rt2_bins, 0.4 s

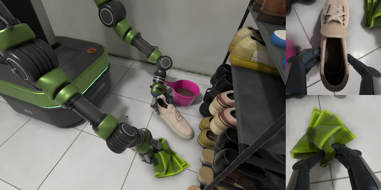R 633 -220 32, 43 -5 -90, -9 -100 1, 7, tips 0 -23 144, 12 3 146, -12 0 146. L 603 50 50, 38 -24 -89, -52 -85 0, 57, tips 0 38 144, 12 -36 146, -12 -35 146. Camera 673 -497 673, -23 68 -70, 94 34 2

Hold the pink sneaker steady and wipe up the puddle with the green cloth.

0 127 129 129 128 128 128 217 128 100 139 128 163 139 128 164 140 128 128 128 128 128 128 169 128 128 128 128 128 128 128 128 128
